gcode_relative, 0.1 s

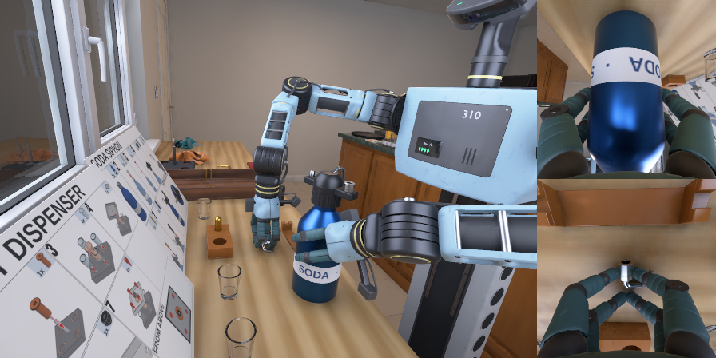R 475 -191 874, 0 0 -100, 18 98 0, 14, tips 18 -16 130, 19 14 130, -19 6 128, -19 -6 128. L 440 -1 970, -6 -82 -57, 100 -8 1, 84, tips 19 49 132, 19 -51 132, -19 -51 132, -19 51 132. Base. Camera 758 378 1253, -43 -85 -31, -90 43 7

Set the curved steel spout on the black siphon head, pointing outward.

T1 G91 G1 X-0.3 Y0.8 Z6.0 A0.0 B0.0 C0.0 S0.0
T2 G91 G1 X0.0 Y0.0 Z0.0 A0.0 B0.0 C0.0 S69.4
